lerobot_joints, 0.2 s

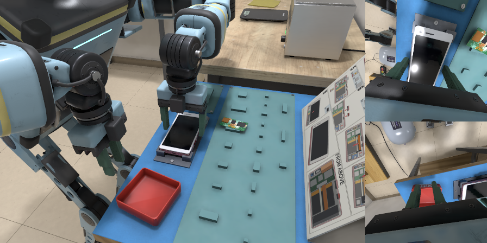R joints 148 54 -112 138 95 -77 73, 376 -208 69, 9 2 -100, -15 99 0, 29. L joints 125 14 -94 104 92 -85 8, 435 -4 33, 0 -1 -100, 99 14 0, 86. Torso joints 335. Base. Camera 689 -484 468, -37 70 -61, 89 45 -4
{"right_j1.pos": 148.2, "right_j2.pos": 53.9, "right_j3.pos": -111.6, "right_j4.pos": 138.1, "right_j5.pos": 95.2, "right_j6.pos": -77.2, "right_j7.pos": 72.9, "right_grip.pos": 26, "left_j1.pos": 125.5, "left_j2.pos": 14.0, "left_j3.pos": -94.3, "left_j4.pos": 104.5, "left_j5.pos": 92.5, "left_j6.pos": -85.4, "left_j7.pos": 8.4, "left_grip.pos": 78, "t1.pos": 334.8, "forward.pos": 0.0, "left.pos": 0.0, "turn_left.pos": 0.0}

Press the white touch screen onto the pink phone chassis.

{"right_j1.pos": 148.2, "right_j2.pos": 53.9, "right_j3.pos": -111.6, "right_j4.pos": 138.1, "right_j5.pos": 95.2, "right_j6.pos": -77.2, "right_j7.pos": 72.9, "right_grip.pos": 27, "left_j1.pos": 125.9, "left_j2.pos": 14.0, "left_j3.pos": -93.8, "left_j4.pos": 104.5, "left_j5.pos": 93.0, "left_j6.pos": -85.9, "left_j7.pos": 8.4, "left_grip.pos": 78, "t1.pos": 334.8, "forward.pos": 0.0, "left.pos": 0.0, "turn_left.pos": 0.0}
